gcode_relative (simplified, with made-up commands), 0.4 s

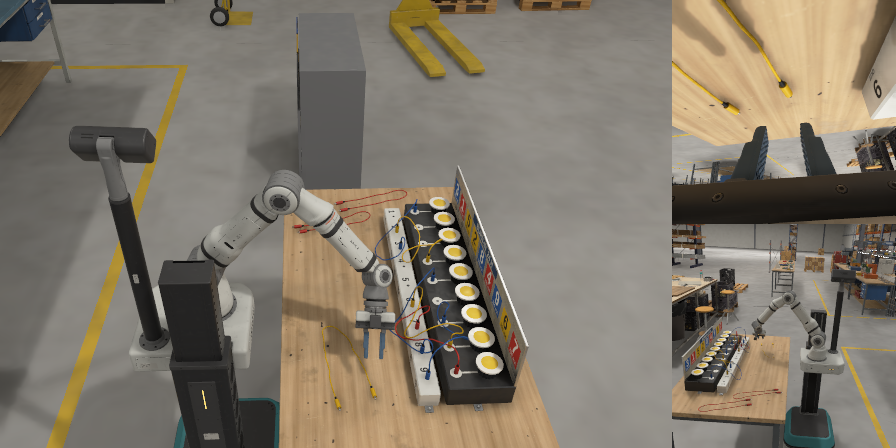R -189 -496 103, -67 6 -74, -10 -100 0, 32. Base. Camera -1343 -327 1480, 79 -4 -62, -4 -100 1

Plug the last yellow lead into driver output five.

G91 G1 X-23.7 Y7.0 Z-38.9 A0.3 B1.7 C14.5 S31.6
